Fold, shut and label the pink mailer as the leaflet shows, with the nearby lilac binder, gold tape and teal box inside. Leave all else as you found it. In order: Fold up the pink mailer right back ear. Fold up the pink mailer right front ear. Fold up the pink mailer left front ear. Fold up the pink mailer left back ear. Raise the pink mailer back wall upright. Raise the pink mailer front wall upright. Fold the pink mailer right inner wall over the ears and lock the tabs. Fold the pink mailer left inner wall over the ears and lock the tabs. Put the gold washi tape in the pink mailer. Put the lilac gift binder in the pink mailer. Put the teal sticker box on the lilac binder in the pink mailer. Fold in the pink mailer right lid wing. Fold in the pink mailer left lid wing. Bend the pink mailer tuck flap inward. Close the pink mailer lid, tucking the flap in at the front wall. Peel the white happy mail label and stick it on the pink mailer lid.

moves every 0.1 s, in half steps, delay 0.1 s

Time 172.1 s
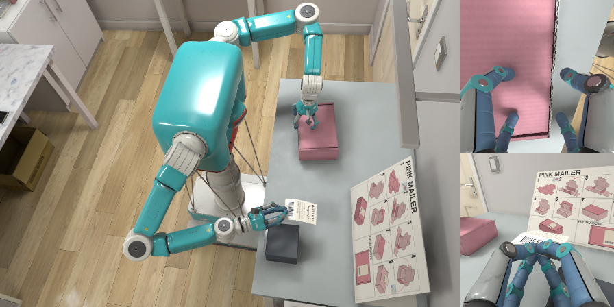C557 R512804383595506530517572433000t500493622i507500622m500506623r493500623e387792354 L536814486492600501426494433081t500547623i546500623m500452624r453500623e542747556

R558500575500498503500e612502448 L500464500
R546500581t500508496i485500491e608510467 L500452500t500498500i498500500m500501500r502500500
R535500589500496503500 L510448493500500503500t500495500i495500500m500508500r505500500
R524500595 L524454485501500507500m500510500r505500500
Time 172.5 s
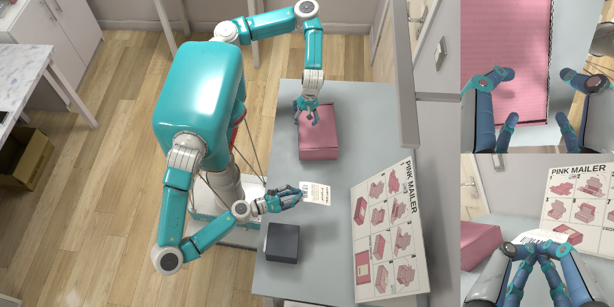C557 R524804400595506531517572433000t500493622i507500622m500506623r493500623e411792342 L537806486491600500426494433079t500546623i546500623m500453624r454500623e542744557

R518500600500496503500t500506497i488500493m500486491r513500492 L540466478501500510500t500495500i495500500m500504500r505500500
R517498602t500505497i490500494m500487492r512500493 L548478475500500511500t500495500i495500500m500505500r505500500
R517498602500496503500 L551484472500500511500t500498500i497500499m500504499r503500500
R515498600 L550484471500500511500t500491498i487500497m500515497r513500498
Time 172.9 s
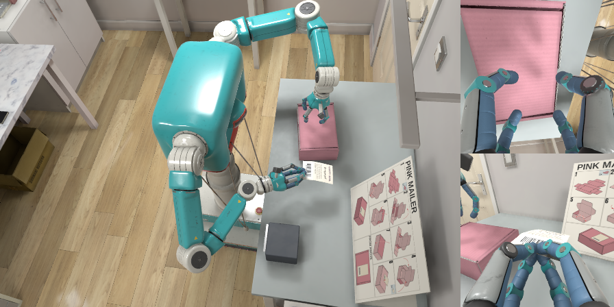C557 R529804422594507533518573434000t500493622i507500622m500506623r493500623e431802346 L546800481483599501427488433066t500539623i540500623m500460624r460500623e542742552

R515498600501496501500e587546560 L543484475500500511500t500498500i498500500m500503500r502500500
R517498602e600530558 L534488480500500508500t500500501m500498500
R517496602500496503500e594524567 L520492489t500503501m500494501
R517498605e593516574
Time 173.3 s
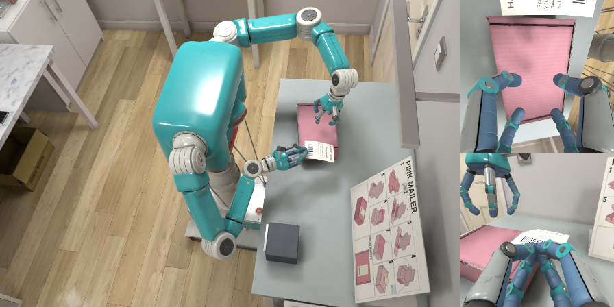C557 R534804447593508536519573434000t500493622i507500622m500506623r493500623e456813362 L554798475476597501428483433060t500537623i536500623m500464623r463500623e543743543

R517498602e583512578 L500496500500500500500
R517498602500496500500e583502578 L499498501i501500500
R514498588e569498570
R510496569500498503500
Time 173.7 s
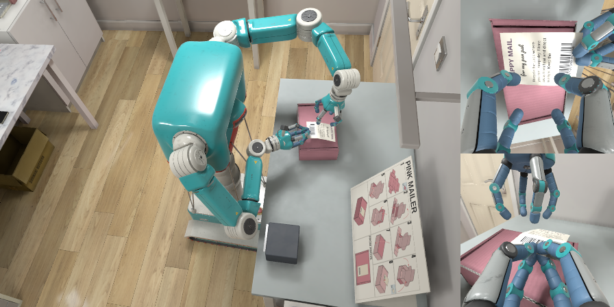C557 R537804468592509537520573435000t500493622i507500622m500506623r493500623e473814378 L555798475476597501428483433061t500538623i537500623m500463623r462500623e543743543

R504496541t500504498i489500493
hold
R499498501
hold
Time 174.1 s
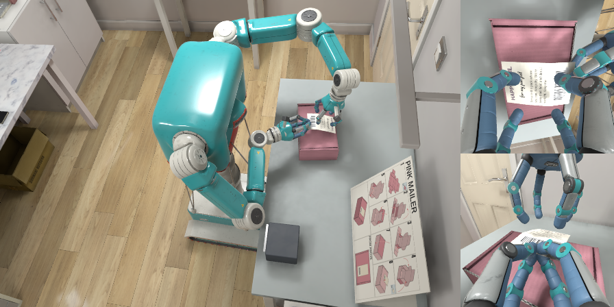C557 R538804473592510538519573435000t500492622i507500622m500506623r493500623e476815384 L554797475476597501428483433062t500538623i538500623m500463623r462500623e543743543

hold
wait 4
R500508497500498511500 L497510500
R500518494500496525500e523476483 L497526500
R496520496500496534500e537464483 L497542500
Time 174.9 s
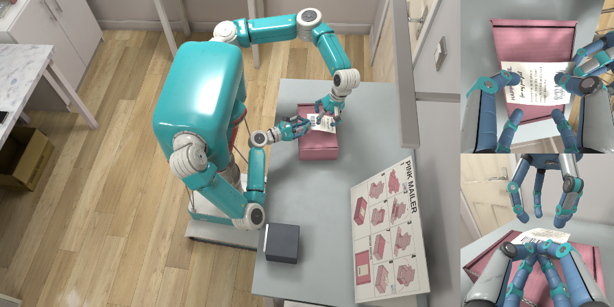C557 R538805473592513538517574435000t500492622i507500622m500506623r493500623e476814383 L554798475476597501428483433062t500538623i538500623m500463623r462500623e543743543

R492518500501498538500e534470492 L497550500500498500500
R490520501501498538500e535468496 L497546500
R490518501501498535500e535468496 L496534499
R494510500498500521500e521480499 L497522500
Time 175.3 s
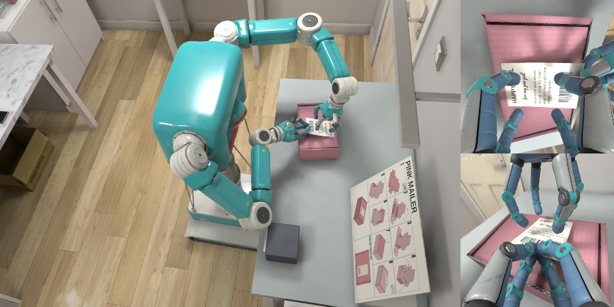C557 R537810472584536540498577436000t500492622i507500622m500506623r493500623e484807381 L554808475476597501429483432062t500538623i538500623m500463623r462500623e543749542

L499514501
L499510501
R497496500500500500500 L497510500
R500496500 L497508500
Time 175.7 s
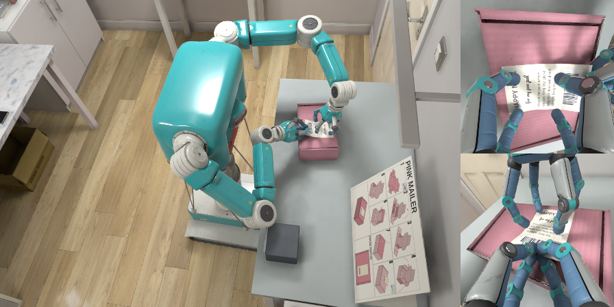C557 R537812472581544540490576436000t500492622i507500622m500506623r493500623e487805381 L554813475476597501429483432062t500538623i538500623m500463623r462500623e543751542

Ri488500492 L497508500
L499510501
L499512501
L499514501m500499501
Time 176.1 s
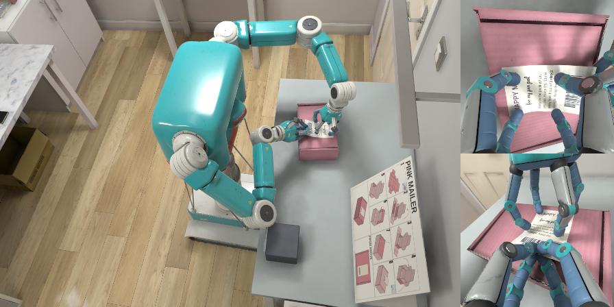C557 R537812472581544540490576436000t500492622i507500622m500506623r493500623e487804381 L554814475477597501429483432061t500538623i537500623m500463622r462500623e543751542

Li501500501m500498501
L499512501
Li502500501m500498502
Rt500503499i490500495m500490495r509500495 Lm500497502
Rt500501499i497500498m500497498r503500498
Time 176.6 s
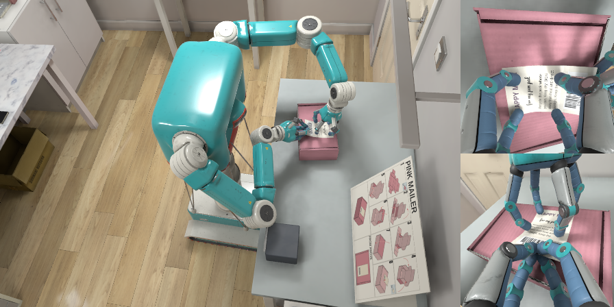C557 R537812472581544540490576436000t500492622i507500622m500506623r493500623e487804381 L554814475477597501428484432061t500538623i537500622m500463622r462500623e543751542

Rt500499500i501500500m500501500r499500500
Rt500498500i502500500m500502500r498500500 Li503500502
Rt500497500i503500500m500503500r497500500 Lm500496502
Rt500496500i504500500m500504500r496500500
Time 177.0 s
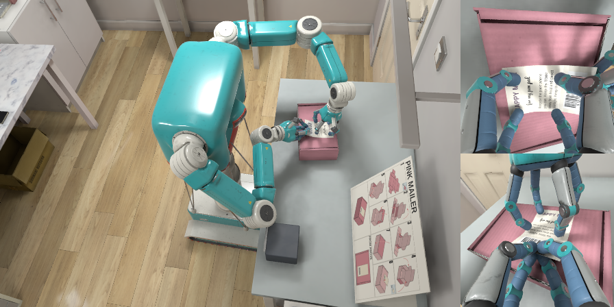C557 R537812472581544540490576436003t500491622i509500622m500507624r491500623e487804381 L554814475477597501428484432061t500538623i537500623m500463622r462500623e543751542

Rt500491500i511500500m500515499r490500499
Rt500492501i509500501m500516500r491500500 Lm500495502
Rt500494501m500517499 Li504500501
R501498499m500513500r496500500 Lm500494502
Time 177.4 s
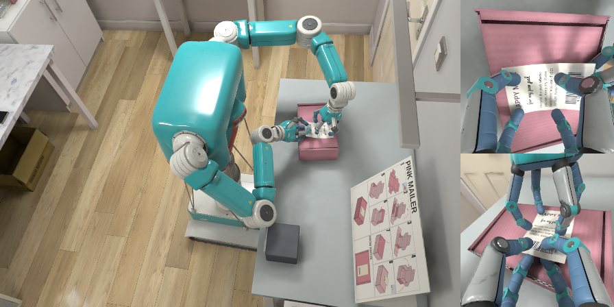C557 R537812472581544540490576436022t500482623i518500622m500517622r483500623e487804381 L554814475477597500428484432060t500538623i537500623m500464623r462500623e543751542

Rr497500500 Lm500493502
Rt500499500m500508502r496500501
R497502497r496500501 Li505500501m500492502
R490498493m500506503r498500501
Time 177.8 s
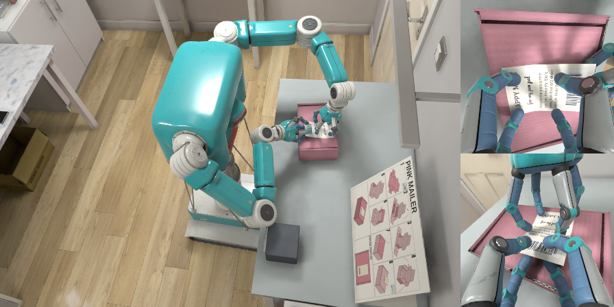C557 R537811472581544540490576436027t500481623i519500623m500521621r480500623e487804381 L554814475477597500428484432060t500538623i537500623m500464623r462500623e543751542

R480492489t500495500i506500500m500511502r496500500 Lm500491502
R480488483501506501500t500493500i507500500m500512501r495500500
R485486476500512500500 Li506500501
R492486466500522500500 Lm500490502
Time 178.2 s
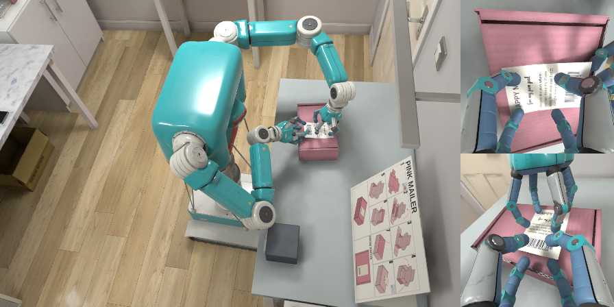C557 R533809469582544536487576436044t500474623i525500623m500531623r475500623e486805380 L554814475477597501428484432060t500538623i537500623m500464623r462500623e543751542

R500488455500530500500m500501501 L497514503501500501500
R504488451500534500500m500495500 L496518501500500489500m500489502
R507488448500536500500m500493500 L494522503500500477500e500492514
R509488449500538500500 L493524504499502473500i507500502m500488502e500488514
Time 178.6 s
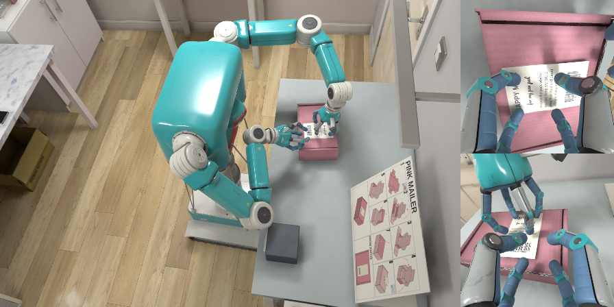C557 R533807458588544516473576441044t500473623i526500623m500530624r474500623e484807381 L554814475487599501427491432060t500538623i537500623m500464623r462500623e543749543

R510490448500538500500e490514516 L493524504499502473500
R509490446500538500500m500498500 L494516503499500484500
R507492448500536500500 L497504503m500488501
R507492459500530500500 L499496504m500489501
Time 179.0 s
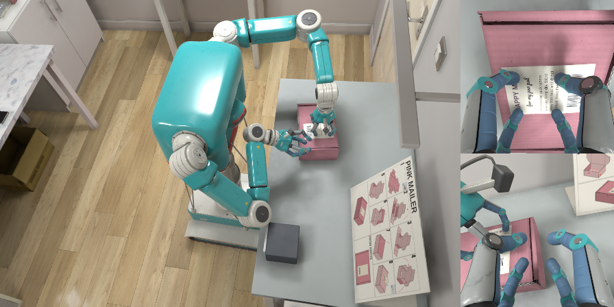C557 R535805446589544491458577451040t500473623i526500623m500527623r474500623e483810384 L553815475501600500426501433064t500538623i539500624m500460624r462500623e543747545

R504492470500522500500 L497490503i504500500
R500494483500512500500 L490492501m500496500
R499496493 L482496501i497500499m500506499
L479500501i495500499m500509499
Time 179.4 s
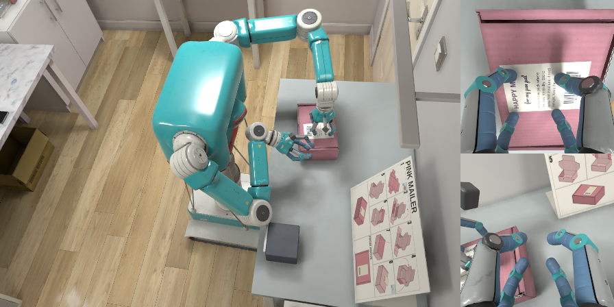C557 R536804441588544482453577456040t500473623i526500623m500527623r474500623e483810385 L552814475500600500426500433072t500538623i543500624m500452624r462500623e543746546

L482502501m500509499
L489506500
L494510500
L497514500
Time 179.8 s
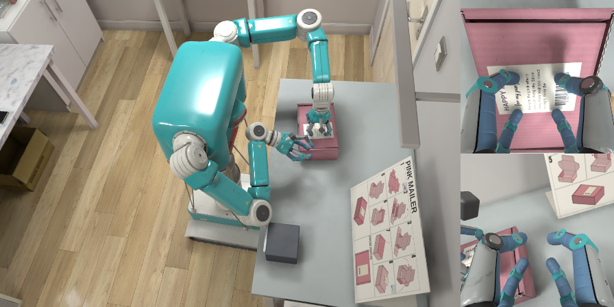C557 R536804441588544482453576456040t500473623i526500623m500527623r474500623e483810385 L549815476500600500426500432063t500538623i539500623m500461623r462500623e543746546

L497518500
L499520501
L499518501m500502501
L496510501
L496502501
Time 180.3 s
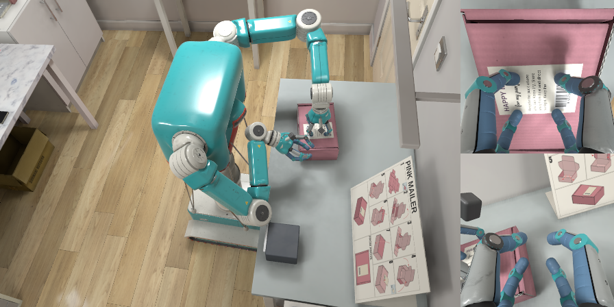C557 R535804441588544482453577456040t500473623i526500623m500527623r474500623e483810385 L549816475502600500427501432063t500538623i538500623m500461622r462500623e543747546

L494494503i499500501m500503502
L493488501
L487488501
L483494500m500500499
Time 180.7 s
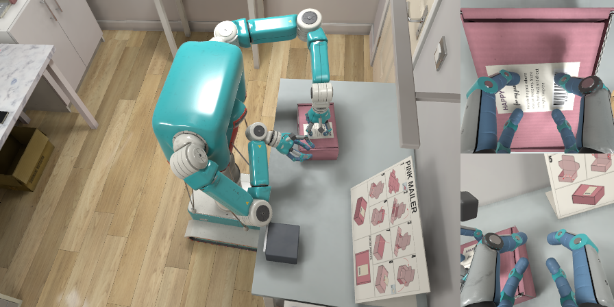C557 R536804441588544482453576456040t500473623i526500623m500527623r474500623e483810385 L548815476500600500426500432061t500538623i538500623m500463624r462500623e543746546

L482500501m500499499
L482502501i501500500
L487506501
L493512501
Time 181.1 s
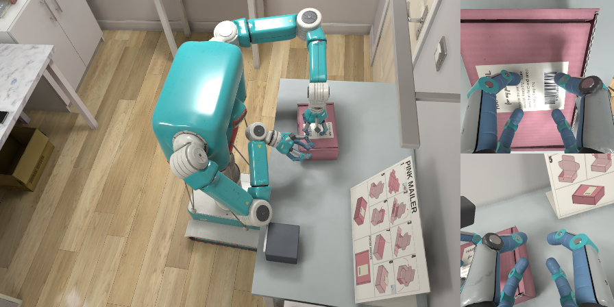C557 R536804441588544482453576456040t500473623i526500623m500527623r474500623e483810385 L545815476500600500426500432061t500538623i538500624m500463623r462500623e543746546

L497514500
L497518500
L497518500
hold
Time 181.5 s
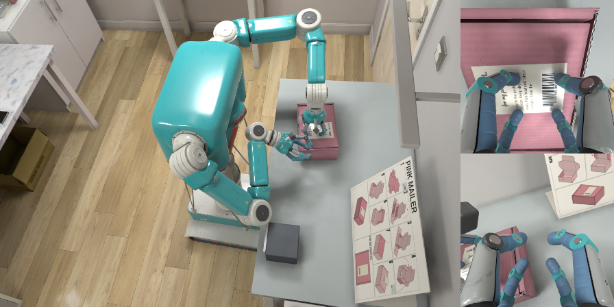C557 R535804441588544482453577456040t500473623i526500623m500527623r474500623e483810385 L545816476501600499427501432062t500538623i537500623m500462622r462500623e543747546

hold
hold
R503492500t500496500i504500501m500504500r496500500 L497496503m500499502
R503486500t500488500i513500501m500512500r487500500 L497474506t500504500i506500501m500495502r496500501
R501478501t500481500i520500500m500519500r480500500 L500448517t500513500i514500500m500485501r487500500
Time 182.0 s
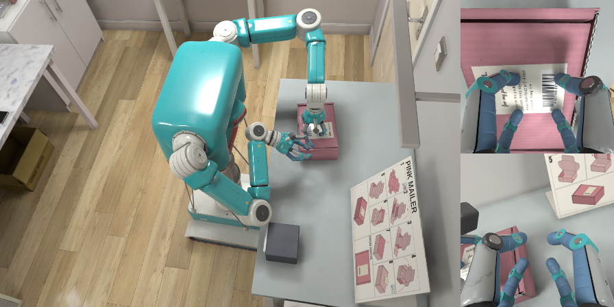C557 R536804441588544482453576456041t500473623i527500623m500527623r473500623e483810385 L544815476501600500426501432062t500538623i538500623m500462623r462500623e543746546

R499474501 L498432533t500521500i520500500m500480500r479500500
R499472501 L500440557m500483499
R500472500e510496513 L504454575
R501472501e500508520 L502462585m500496499
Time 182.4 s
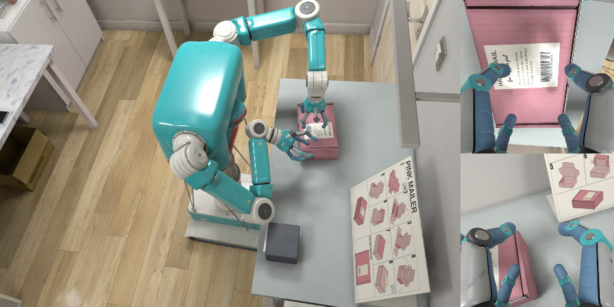C557 R536799441588544482453577456076t500455623i545500623m500544624r455500624e486808386 L544804483500600500426500432098t500556624i555500624m500444624r445500624e542740554

R500472500e490516527 L501464583
R499476499e487518524 L501468569
R500484497e490512518 L500476551
R501492499e494506511 L500486528
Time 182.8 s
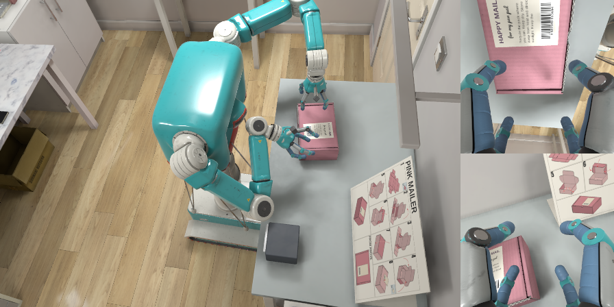C557 R536794441588544482453576456078t500454623i546500623m500546623r454500623e485810391 L545797500500600499426499432105t500559623i559500624m500441623r441500623e537735571

hold
hold
hold
hold
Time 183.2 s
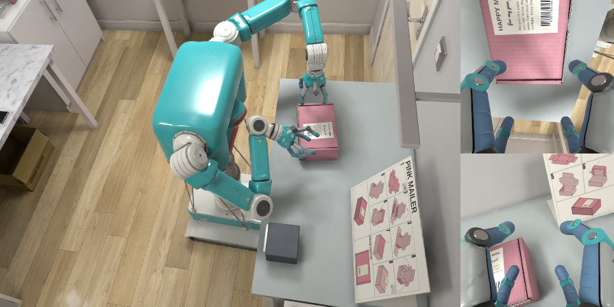C557 R537793441588544482453576456079t500454623i546500623m500546623r454500623e484811392 L546795503500600500426499432105t500559623i559500624m500441623r441500623e535734574

R499496501
R497496503
hold
hold
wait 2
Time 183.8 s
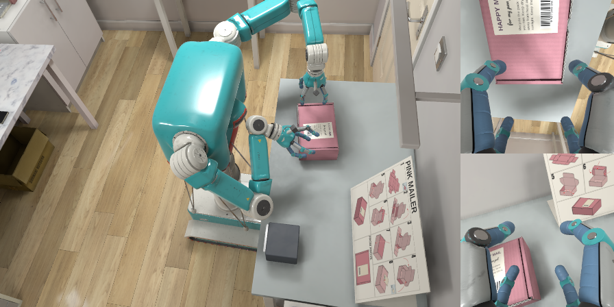C557 R537793442588544482453576456079t500454623i546500623m500546623r454500623e484811392 L546795503500600500426500432105t500559623i559500624m500441623r441500623e535734574

hold
hold
hold
hold
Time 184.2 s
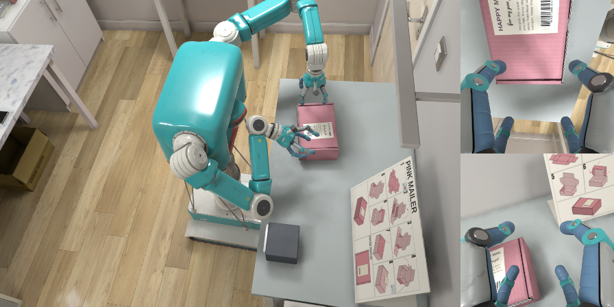C557 R537793442588544482453576456079t500454623i546500623m500546623r454500623e484811392 L546795503500600500426500432105t500559623i559500623m500441623r441500623e535734574

hold
hold
hold
hold
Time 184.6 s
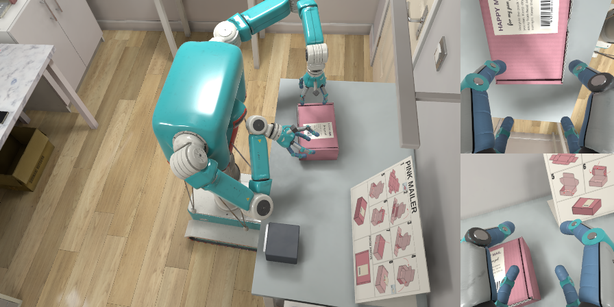C557 R537793442588544482453576456079t500454623i546500623m500546623r454500623e484811392 L546795503500600500426500432105t500559623i559500623m500441623r441500623e535734574

done
